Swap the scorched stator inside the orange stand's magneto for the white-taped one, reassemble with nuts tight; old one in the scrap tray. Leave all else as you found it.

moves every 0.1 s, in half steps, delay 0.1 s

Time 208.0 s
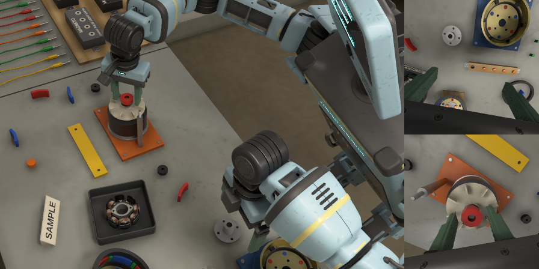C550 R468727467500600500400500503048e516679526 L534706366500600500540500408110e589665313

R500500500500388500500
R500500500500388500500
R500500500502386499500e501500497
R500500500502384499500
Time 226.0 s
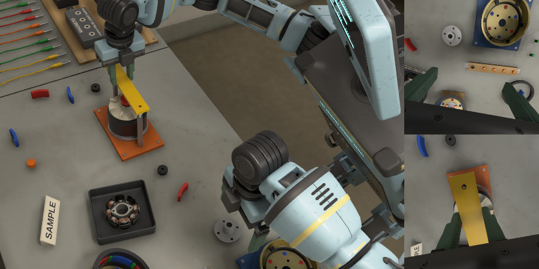C550 R465715474500600500587500550035e517677527 L534706366500600500540500408110e588665313

R499504498
R500508500
R500508500
R500508500
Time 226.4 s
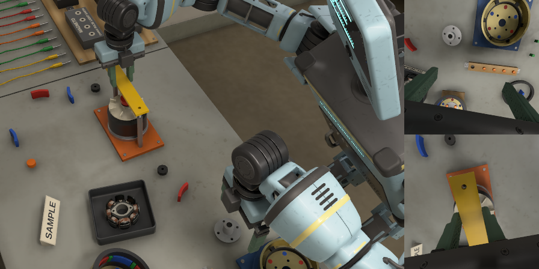C550 R465717474500600500587500549035e517678527 L534706366500600500540500408110e588665313

R500510500
R500510500
R500510500e502496503 Le502500499
R500510500
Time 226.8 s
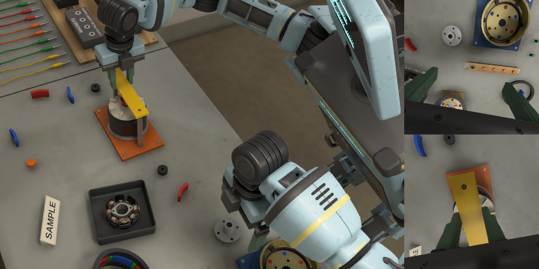C550 R465719474500600500587500549035e517678527 L534706366500600500540500408110e588665313

R502508499
R502508499
R500508500
R500510500
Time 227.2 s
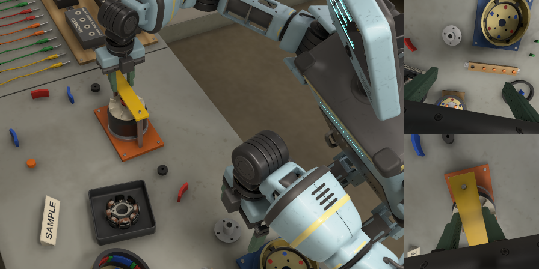C550 R465721474500600500587500549035e517679528 L534706366500600500540500408110e588665313

R500510500
R500510500
R500508500
R500510500
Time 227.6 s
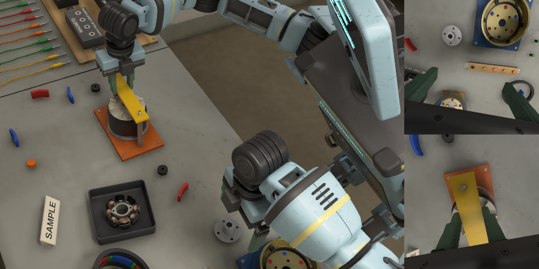C550 R465723474500600500587500549035e517680528 L534705366500600500540500408110e588665313

R500512500
hold
R500500500
hold
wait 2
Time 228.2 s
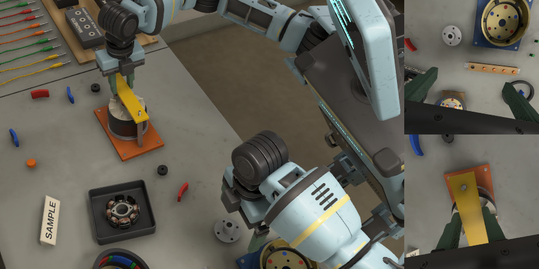C550 R465723474500600500587500549035e517680528 L534706366500600500540500408110e588665313

hold
hold
R500500500500500500519
hold
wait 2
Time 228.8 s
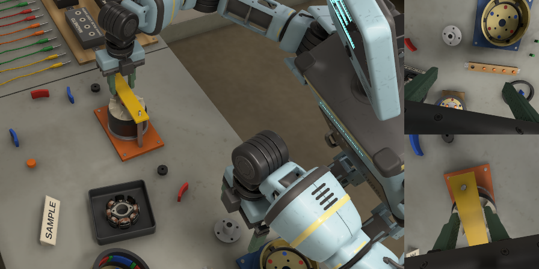C550 R465723474500600500587500549054e517680528 L534706366500600500540500408110e588665313

R500494500
R500480500
R493464509
R480454526
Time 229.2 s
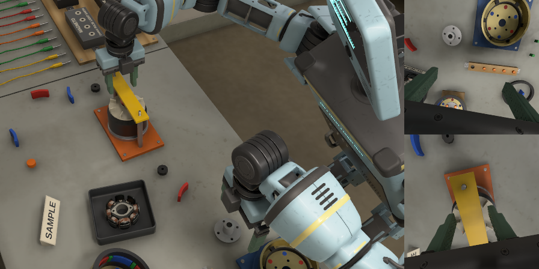C550 R464719474500600500587500549054e517678527 L534706366500600500540500408110e588665313

R461466549500498500490
R442494574
R433526586
R435552583e499514498
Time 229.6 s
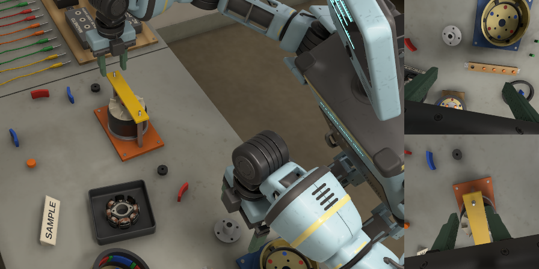C550 R455715486500600500587500550044e517678527 L534706366500600500540500408110e588665313

R443574573501498502500e495518496
R454592560
R465602544
R477604528500498500500
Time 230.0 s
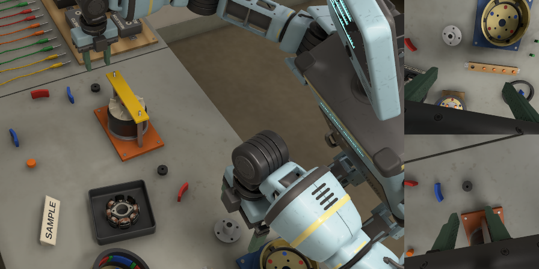C550 R444732501500600500586500550044e516685526 L534705366500600500540500408110e589665313

R488584514
R496556505
R500530500
R500512500
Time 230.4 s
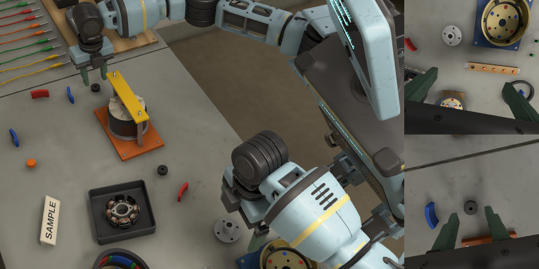C550 R441748504500600500586500551044e515690525 L534706366500600500540500408110e588665313

hold
hold
hold
R500508500
R498516501500502500500
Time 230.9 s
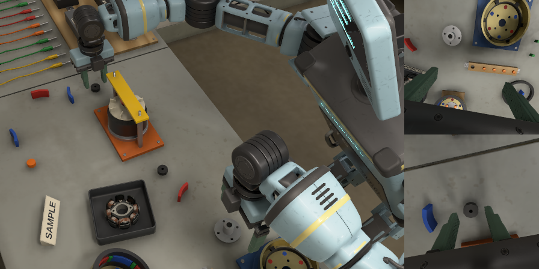C550 R441749504500600500586500551044e515691525 L534706366500600500540500408110e588665313

R497520499
R499522498
R500520500
R500514500500500500466
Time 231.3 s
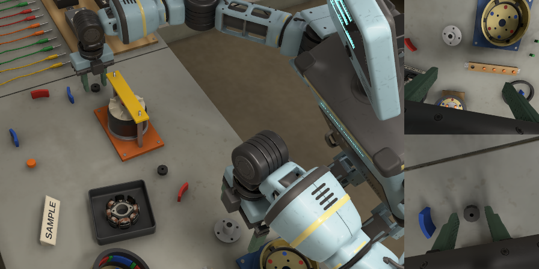C550 R441753504500600500586500550044e515693524 L534706366500600500540500408110e588665313

R500506500
hold
hold
hold
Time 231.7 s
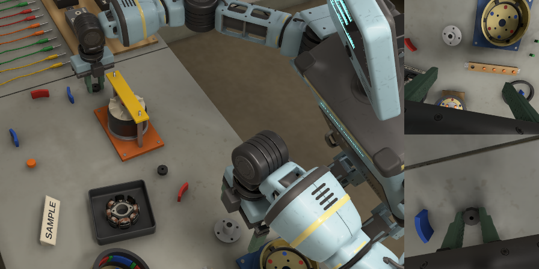C550 R441754504500600500586500550025e515693524 L534706366500600500540500408110e588665313

hold
R500486500500492500500
R502466499500480500500
R502436496500460500500e500466504
R508410493502438499500
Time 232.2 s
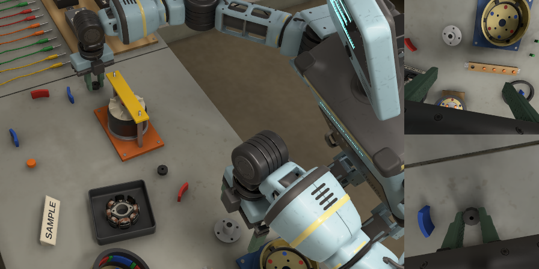C550 R441750504500600500580500559025e515690525 L534706366500600500540500408110e588665313

R514390485502424499500
R524384474500416500500
R536388462500412500500
R546398452501414497500e511458507
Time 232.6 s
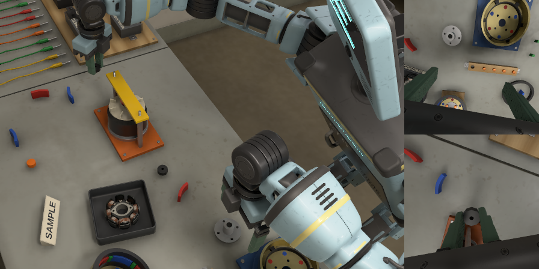C550 R445726499499600500534500594025e517680527 L534706366500600500540500408110e588665313

R552420443501420497500
R554442438501426497500
R545480450499440498500
R528508469499458498500
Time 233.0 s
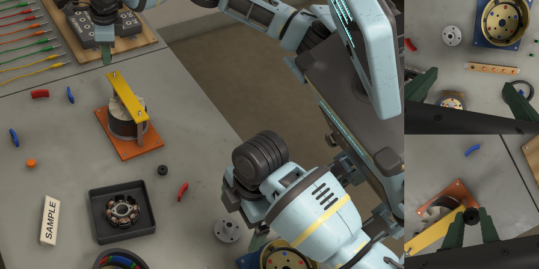C550 R456710487500600500476500597025e518676528 L534706366500600500540500408110e588665313

R513528487499476498500
R502532496500488500500
R500522500
hold
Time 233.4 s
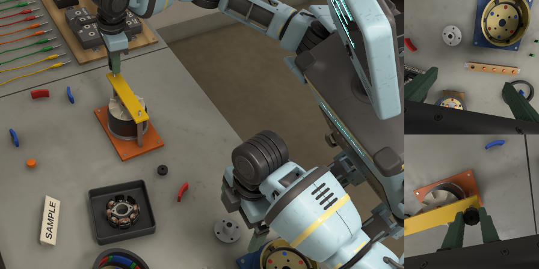C550 R459716484500600500460500592025e518678529 L534706366500600500540500408110e589665313

hold
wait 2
R497500499
R497504499
R500508500
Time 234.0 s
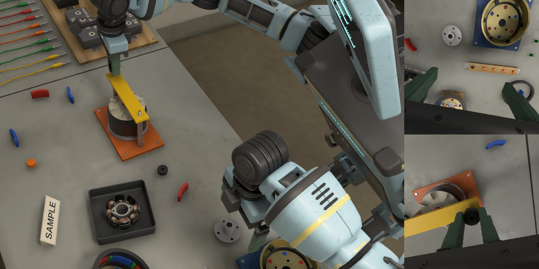C550 R459716484500600500460500592025e518678529 L534706366500600500540500408110e589665313

R500510500
R500510500
R500510500
R500510500
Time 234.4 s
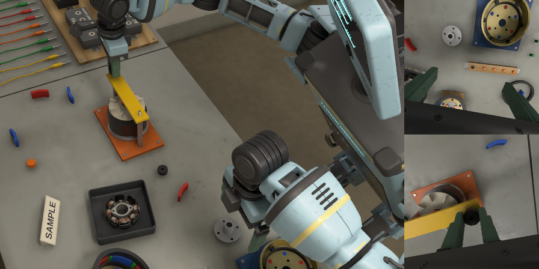C550 R459718484500600500460500592025e518679530 L534706366500600500540500408110e589665313

R500510500
R500510500
R500512500
R500516500
R498500501
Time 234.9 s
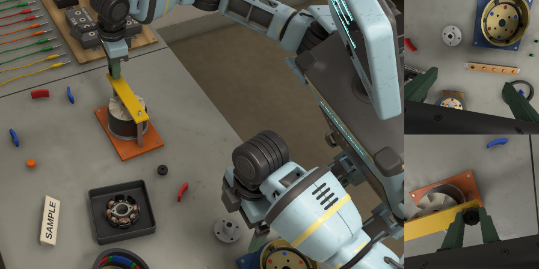C550 R459719484500600500461500592025e518680530 L534705366500600500540500408110e589665313

hold
hold
hold
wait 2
R500502500500546500500
